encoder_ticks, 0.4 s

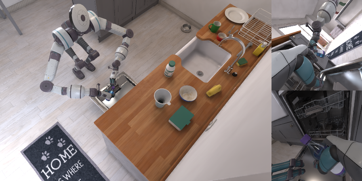R joints 94 57 -70 106 78 -28 48, 770 -109 272, -17 72 -67, 98 15 -9, 6, tips 22 43 149, 30 75 150, 7 64 151. L joints 82 49 -73 119 -10 -20 47, 700 -17 240, 51 -35 -78, -37 73 -57, 72, tips 21 -12 153, 30 -104 155, 6 -104 155. Torso joints 81. Base. Camera 1587 -725 2147, -30 38 -87, 72 69 5
3114,2696,1251,3254,2939,1734,2593,6,22,43,149,30,75,150,7,64,151,2981,2604,1217,3400,1930,1815,2582,72,21,-12,153,30,-104,155,6,-104,155,81,0,0,2048

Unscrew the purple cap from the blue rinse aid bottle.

3115,2697,1251,3255,2933,1731,2598,0,30,86,127,30,58,145,7,54,146,3218,2632,1015,3344,2023,2024,2501,72,21,-12,153,30,-104,155,6,-104,155,81,0,0,2048
